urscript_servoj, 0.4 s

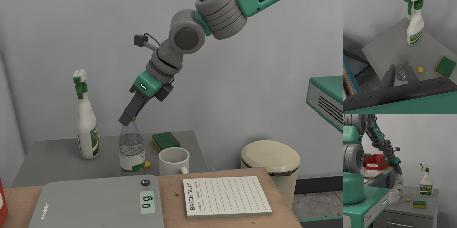R joints -98 27 38 59 22 25 -159, 86 684 209, 27 51 -82, 88 -47 0, 27. Torso joints 431. Camera -662 657 565, 90 -9 -43, -11 -99 -2
servoj([-1.7031, 0.4645, 0.6588, 1.0292, 0.3782, 0.4424, -2.7793])
rq_move(192)
set_torso([0.431])

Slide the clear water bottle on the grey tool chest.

servoj([-1.7273, 0.3920, 0.6920, 1.1005, 0.3878, 0.4150, -2.7514])
rq_move(198)
